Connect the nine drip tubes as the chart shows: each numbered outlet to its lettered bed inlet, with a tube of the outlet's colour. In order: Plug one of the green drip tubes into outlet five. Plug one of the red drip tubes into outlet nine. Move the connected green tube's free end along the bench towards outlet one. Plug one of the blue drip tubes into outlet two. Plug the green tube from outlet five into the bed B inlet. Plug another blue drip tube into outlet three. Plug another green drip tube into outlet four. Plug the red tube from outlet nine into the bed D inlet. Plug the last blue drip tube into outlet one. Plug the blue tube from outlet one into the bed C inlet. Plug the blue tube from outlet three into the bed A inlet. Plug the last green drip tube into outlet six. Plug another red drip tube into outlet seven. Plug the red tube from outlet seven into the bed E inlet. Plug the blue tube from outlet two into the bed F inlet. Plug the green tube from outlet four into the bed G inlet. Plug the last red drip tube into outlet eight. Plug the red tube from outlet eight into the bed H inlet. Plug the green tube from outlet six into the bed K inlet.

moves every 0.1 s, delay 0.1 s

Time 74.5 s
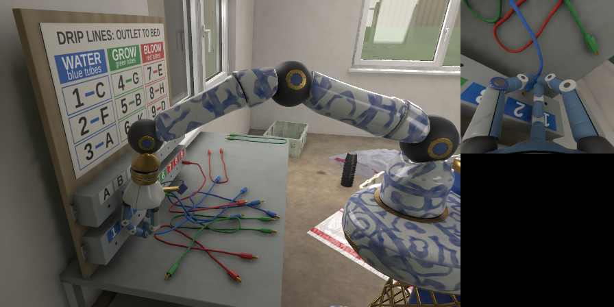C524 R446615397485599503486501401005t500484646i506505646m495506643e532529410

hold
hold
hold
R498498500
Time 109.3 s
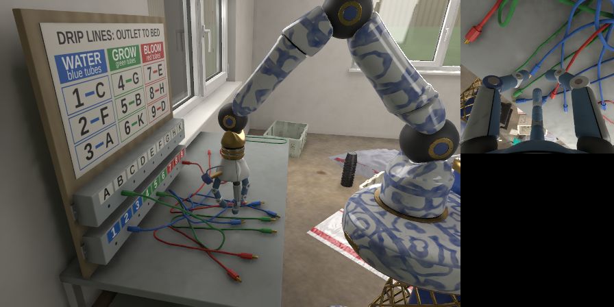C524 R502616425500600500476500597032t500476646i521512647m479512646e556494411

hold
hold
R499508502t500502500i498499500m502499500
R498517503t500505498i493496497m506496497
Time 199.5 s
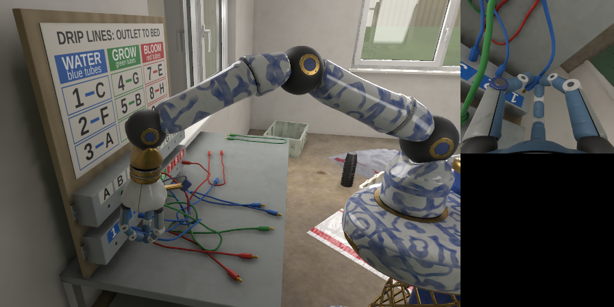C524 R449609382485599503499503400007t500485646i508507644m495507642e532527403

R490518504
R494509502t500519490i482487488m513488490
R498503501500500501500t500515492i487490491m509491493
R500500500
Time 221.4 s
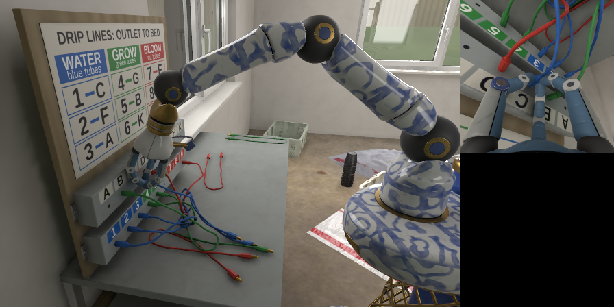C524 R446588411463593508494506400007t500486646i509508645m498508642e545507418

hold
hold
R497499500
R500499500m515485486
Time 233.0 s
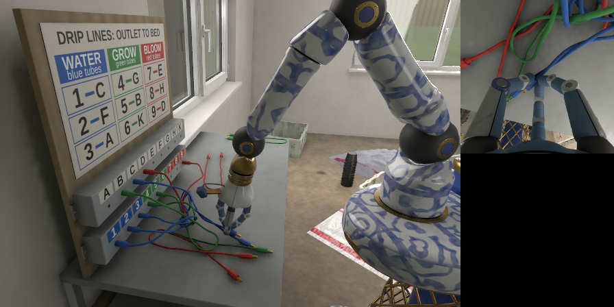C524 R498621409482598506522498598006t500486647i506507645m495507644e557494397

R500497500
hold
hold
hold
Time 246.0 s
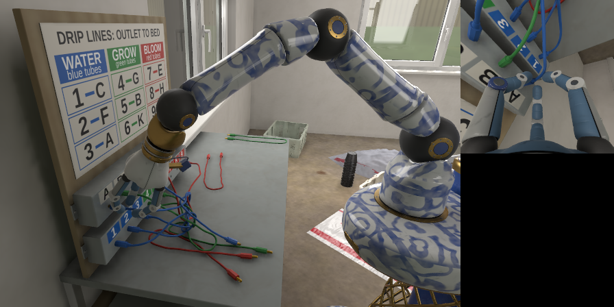C524 R445588384451587510516520403017t500485647i515509647m486508647e545505406

R499501500i495497500m504498500
R497500500t500504498i493496497m506496497
R495500500t500514493i482489489m517490490
R493499500t500521487i473484479m525485480
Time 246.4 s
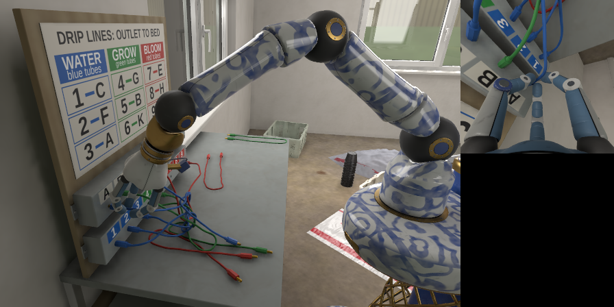C524 R444589384451587510516520403008t500489646i511507647m491506646e545506406

R492498500t500522487i473484479m525484480
R491499500t500517491i479487486m518487486
R489500499t500512493i484490490m513489490
R487500499t500511494i485490491m512489491
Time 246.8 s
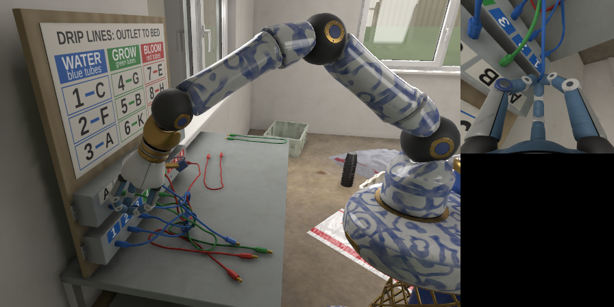C524 R444588384452587511515520403002t500491645i509506645m495507644e544507406

R487501499t500512493i484490490m513489490
R489501499t500513493
Ri482489488m514488489
Rt500514492m515488488
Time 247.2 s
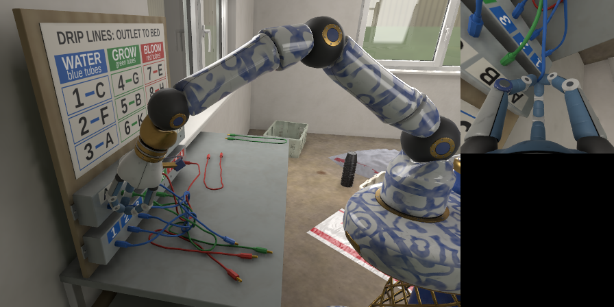C524 R442588384452587511515520403003t500491645i509506645m496506644e543508406

Rt500515492i480488487m516487488
R490501498t500516491i480487486m517486487
R496501497t500517490i479487485m518486486
R501501496
R501501496t500511493i485491490m511490490
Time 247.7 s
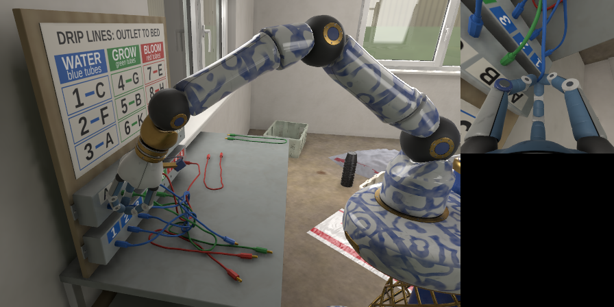C524 R443588384451587511515521403002t500491645i509506645m496506644e544506406

Rt500500498i497498497m498497498
Rt500492501i506503501m489503502
R499500498t500491502i508505502m487504503
Rt500491502i508504502m488505503
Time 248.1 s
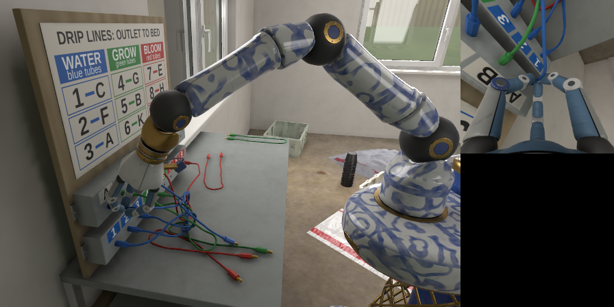C524 R443588383451587511515521403014t500484646i513508646m488507645e544506406

Ri505502501m495503501
Rt500496500i501500500
Rt500501500
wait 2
R505493499t500496500i504502500m496502500
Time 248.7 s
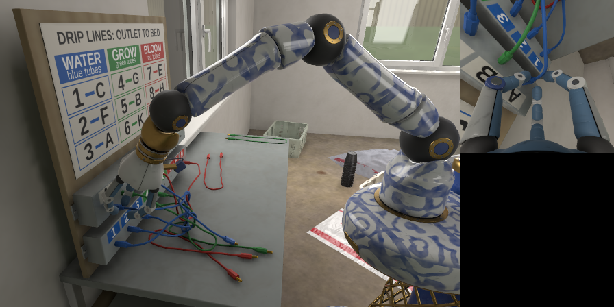C524 R443588383451587510516520403024t500480647i517510647m483510646e544506406

R510485498
R518479497i504502500
R524476495
R528475495
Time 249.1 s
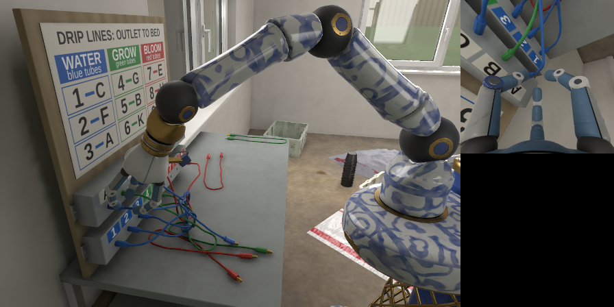C524 R448582382451586510516520403032t500476647i521512647m480512646e551499406

R528477495
R522482495
R515488496
R508494498
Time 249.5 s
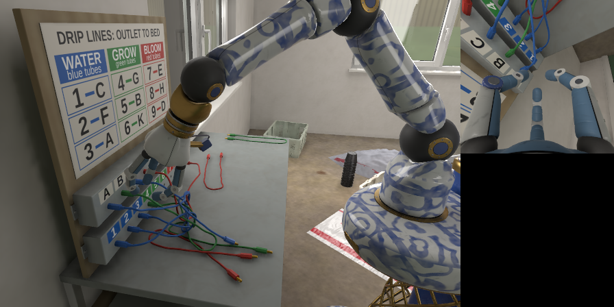C524 R459573379451586510516520403032t500476647i521512647m479512646e559491406

hold
hold
hold
B500499500
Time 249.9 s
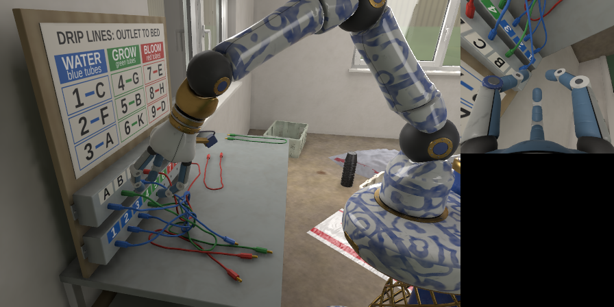C524 R460572379451587510516520403032t500476647i521512647m479512646e560491406

B498495500
B495489500
B493482500
B490477500
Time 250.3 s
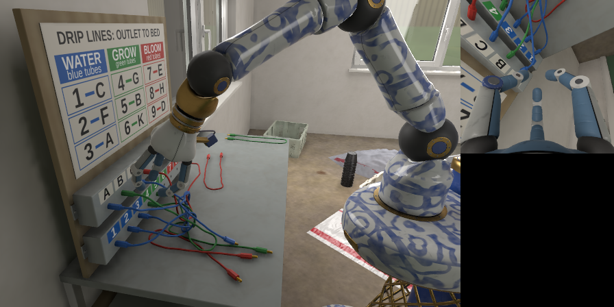C524 R461572382451587510516520403032t500476647i521512647m479512646e561491410

B488472500
B486467500
B485463500
B483459500
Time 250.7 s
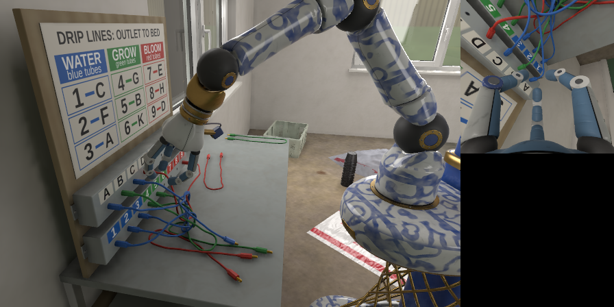C524 R464572396451587510516520403032t500476647i521512647m479512646e564491425

B482455500
B481453501
B480452500
R500500500 B479451500
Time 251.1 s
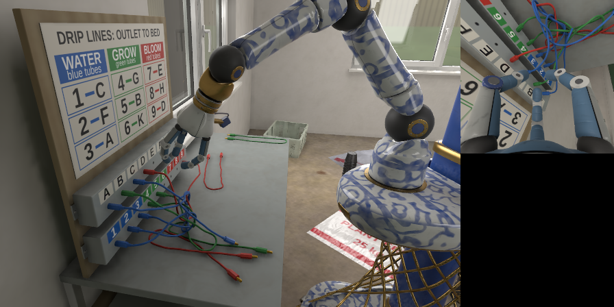C524 R468572416451587510516520403032t500476647i521512647m479512646e569491446

B479450500
B480450501
B481452500
B481454500
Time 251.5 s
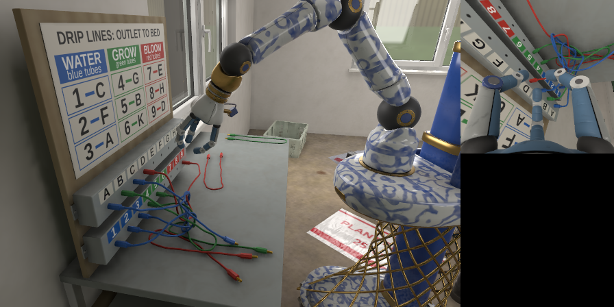C524 R473572439451587510516520403032t500476647i521512647m479512646e573491468

B481456500
B483459500
B485464500
B487468500
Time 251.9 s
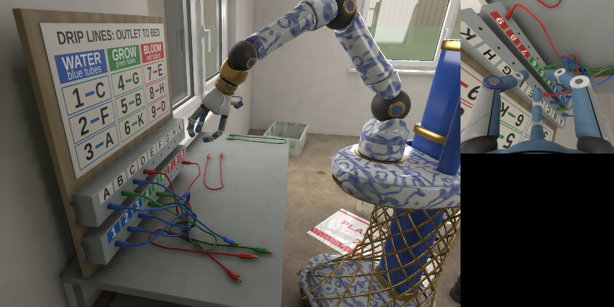C524 R478572459451587510516520403032t500476647i521512647m479512646e578491487

B489473500
B491478500
B493484500
B496490500
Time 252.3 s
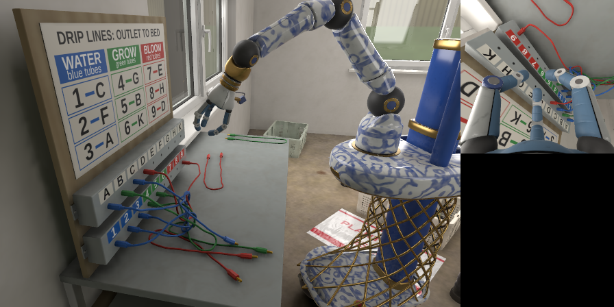C524 R480572470451587510516520403032t500476647i521512647m479512646e580491498

B498495500
hold
hold
hold
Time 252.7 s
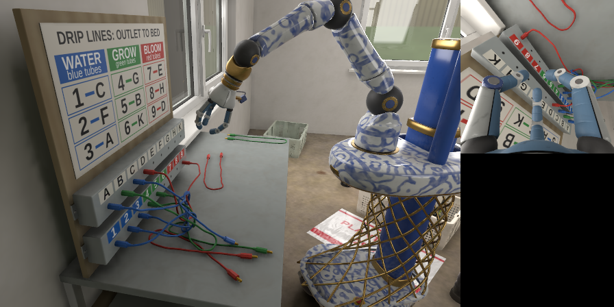C524 R481572472451587510516520403032t500476647i521512647m479512646e580491499

hold
R502502508
R503505517
R505509528499501499500
R507512537499501498500
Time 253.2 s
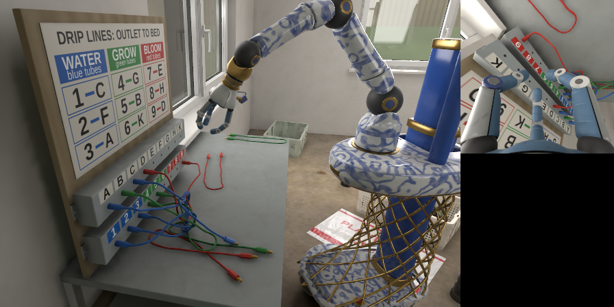C524 R481574477451587510516520403032t500476647i521512647m479512646e582490502

R508515547498502496500
R509517554497504494500
R510518557496505492500
R510519558496506491500
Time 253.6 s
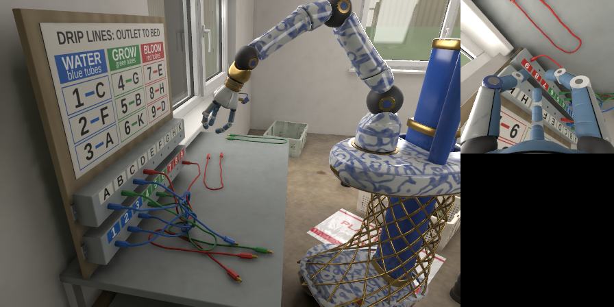C524 R485581498458590509513516402032t500476647i521512647m479512646e583490512

R509519558496506490500
R509519557495506490500
R510519557495507490500
R510519558496507490500
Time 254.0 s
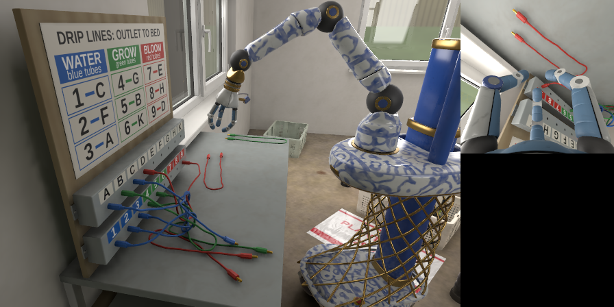C524 R490589522472596505505507400032t500476647i521512647m479512646e581496526

R509519558497507489500
R509519558497506490500
R510519558498506491500
R510519558498506491500
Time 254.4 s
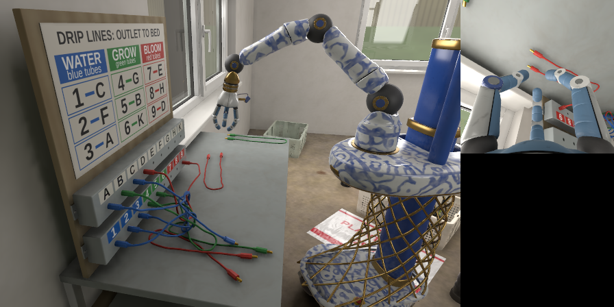C524 R495597548487599502496501400032t500476647i521512647m479512646e577507538

R509519557499506492500
R509520557499505493500
R510519556500503495500
R510519553
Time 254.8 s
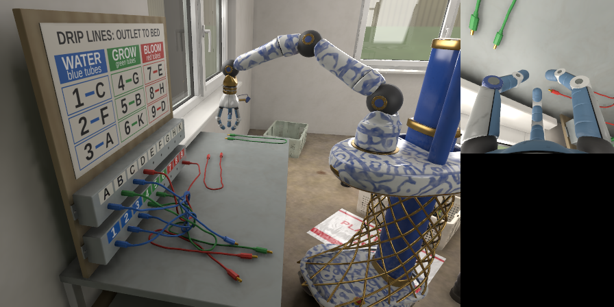C524 R499606572499600500489500401032t500476647i521512647m479512646e573522547

R508517546
R506515536500500500500
R504515522
R502514510
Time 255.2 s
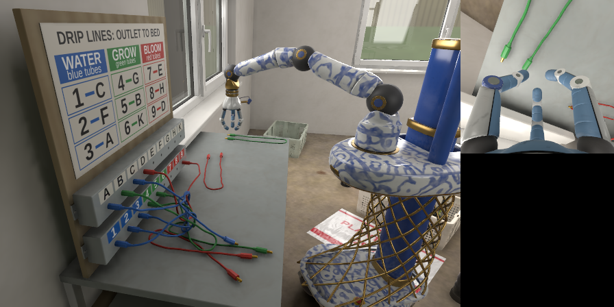C524 R503613591500600499488499401032t500476647i521512647m479512646e572533553

R500508503
hold
hold
hold
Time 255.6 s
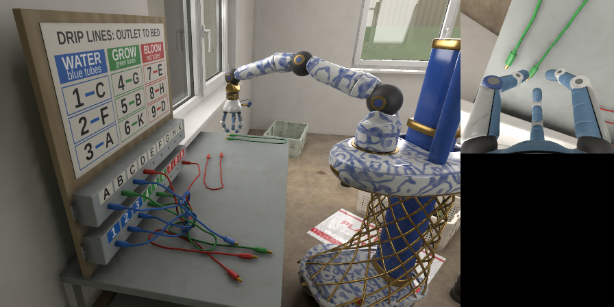C524 R503616592500600500488500401032t500476647i521512647m479512646e572535553

hold
R499508500
R498516501
R498521501
R498522501
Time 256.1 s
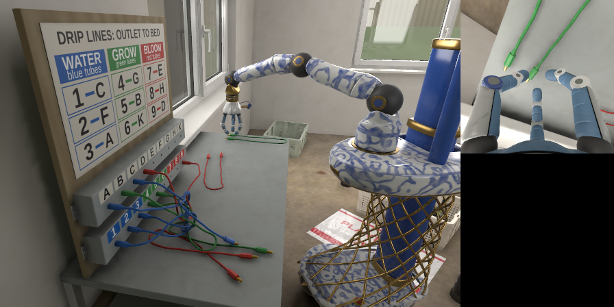C524 R502621592500600500488500401032t500476647i521512647m479512646e571539553

R499520500
R499515500
R500507500
Rt500503500i498499500m502499500
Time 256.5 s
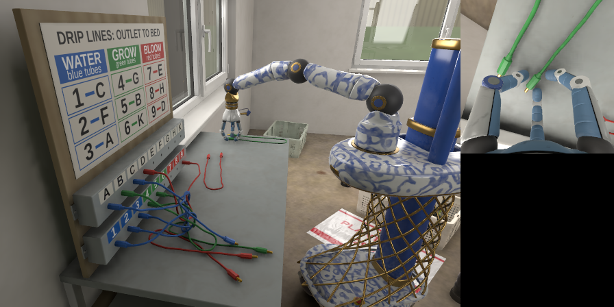C524 R502627592500600500488500401032t500476646i521512646m479512646e570542554

R500504500500499500500t500505500i496498500m504498500
hold
Rt500505500i496498500m504498500
Rt500505500i496498500m504498500
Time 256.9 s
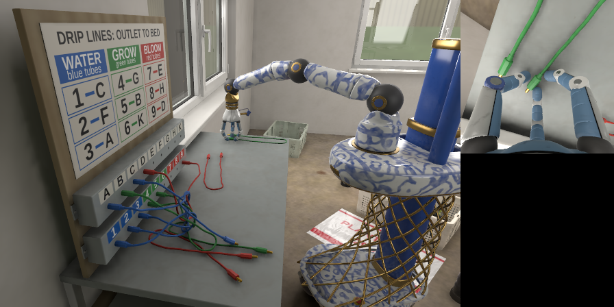C524 R502627593500600501489501401025t500480646i518511646m482510646e570542554

Ri496498500m504498500
Rt500505500i496498500m504497500
R500504498t500505500i496497500m504497500
Rt500500499i496497500m500499500
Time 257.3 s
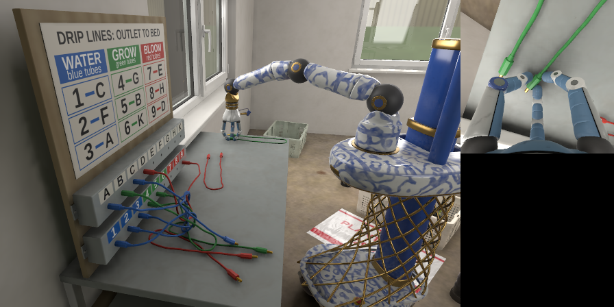C524 R502627593500600501489501401018t500483647i515509647m486509647e570542554

Ri496497500m499500500
Ri495497500
hold
Rt500505498i495498497m506497497
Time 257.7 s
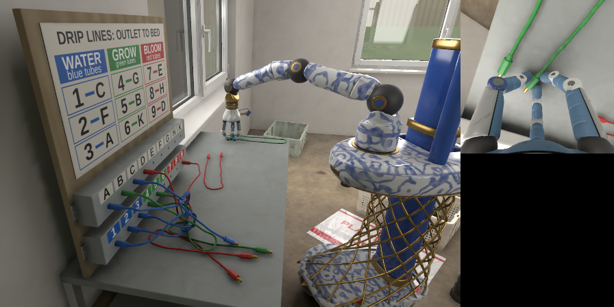C524 R502627592500600500489500401017t500482646i512507647m485508647e570542554

Rt500513494i485492490m516491491
Rt500520490i478487484m524486484
Rt500520490i477485483m522486484
Ri480486484m518487486
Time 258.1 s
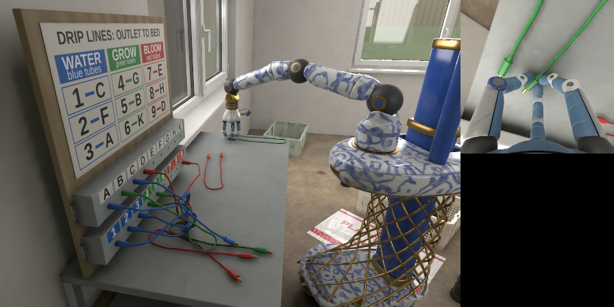C524 R502628593500600501489501401007t500484645i507506644m495506643e570542554

hold
R499502499i480486484
R499499499
R500494499
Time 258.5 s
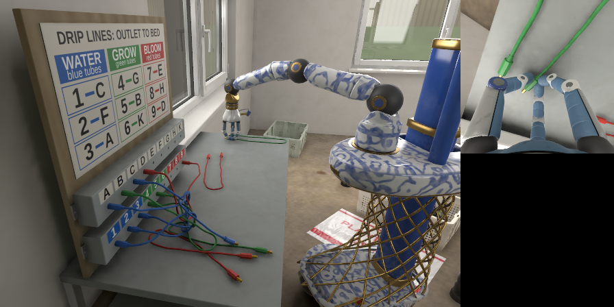C524 R502628593500600501489501401006t500484646i507506644m495506642e570542554

R500489499t500517491i482488487m514489490
R500487499t500514493i486490490m509491493
R500489500
R500491500m510491493
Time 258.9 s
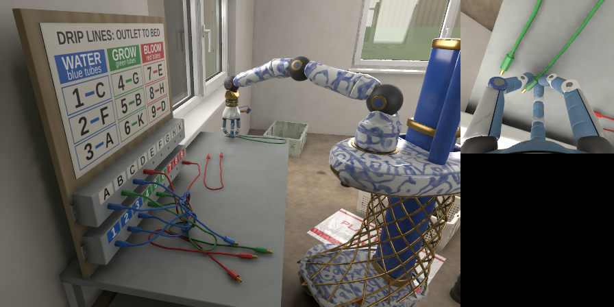C524 R502623592500600500489500401006t500484646i507506645m495506643e570539553

hold
hold
hold
R501494500e503499504
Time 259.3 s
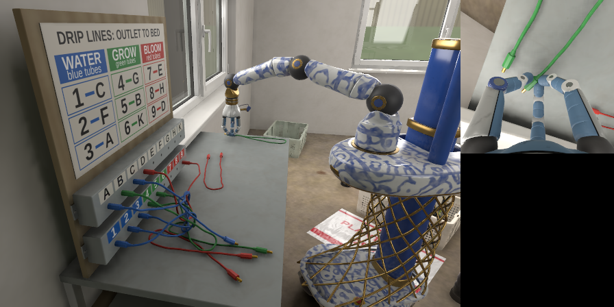C524 R502622592500600500489500401007t500484646i507506645m495506643e570539553

R501487499e505493502
R503484494
R504484489
R507484484
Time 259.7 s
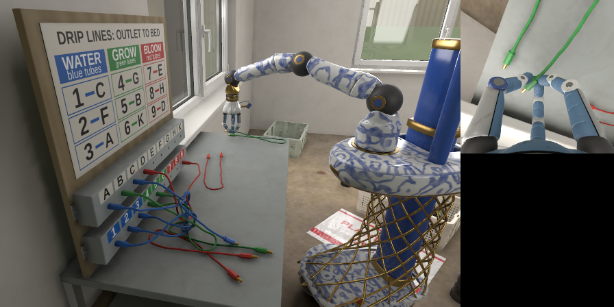C524 R503616590500600500489500401007t500484646i507506645m495506643e573533554

R509483481
R511482477
R511483474
R512485470t500516492i484488488m512490491
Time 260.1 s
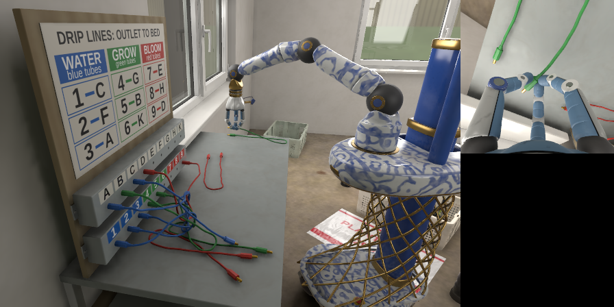C524 R507609580499600501489501401007t500484646i507506645m495506643e578519551

R513486465t500515493i485489490m511490492
R513488463t500516492i484488488m512490491
R513490463t500518490i481487485m515488488
R510493470t500521489i479485483m517487486
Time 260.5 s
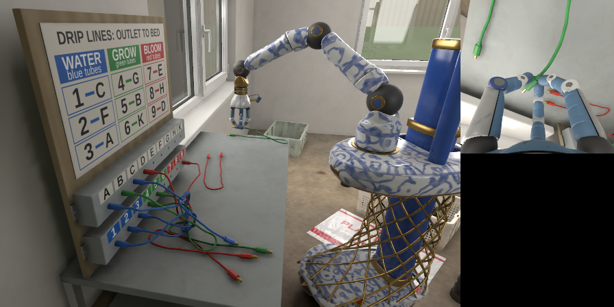C524 R513604565499600501489501401006t500484646i507506645m495506643e584506545

R507496479t500518490i481487485m515488488
R503498489t500517491i483488487m513489490
R501499497t500514493i486489490m510491493
hold
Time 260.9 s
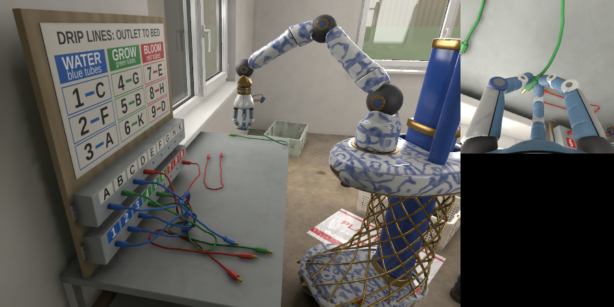C524 R515603559500600500489500401006t500484646i507506645m495506643e585503542

hold
B500501500
B503507500
B508519500
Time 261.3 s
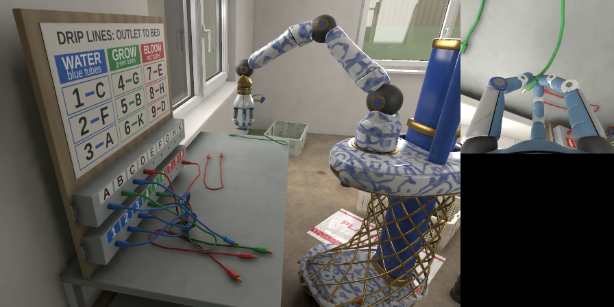C524 R514603559500600500489500401007t500484646i507506645m495506643e585503541

B514533500
B518544500
B521552499
B522555499
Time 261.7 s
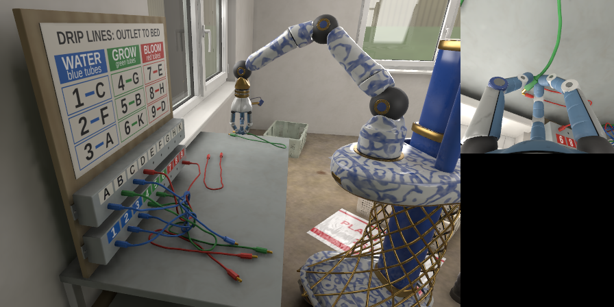C524 R510603540500600500489500401007t500484646i507506645m495506643e581503523

B522554500
B520549500
B517542500
B512530500
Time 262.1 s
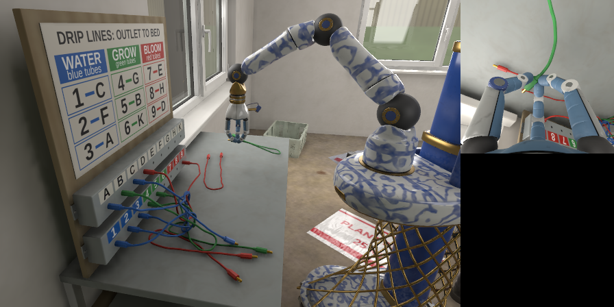C524 R506603517500600500489500401007t500484646i507506645m495506643e576503500

B507516500
hold
hold
hold
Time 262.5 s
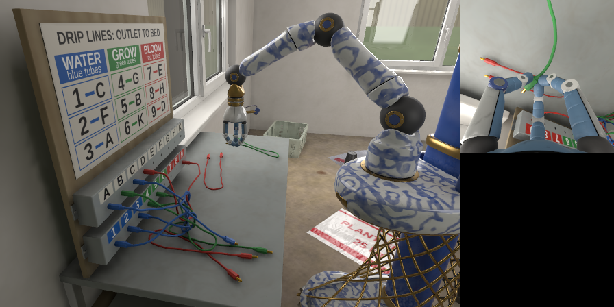C524 R505603513500600500489500401007t500484646i507506645m495506643e575503496

hold
hold
hold
R500495497
R499492493
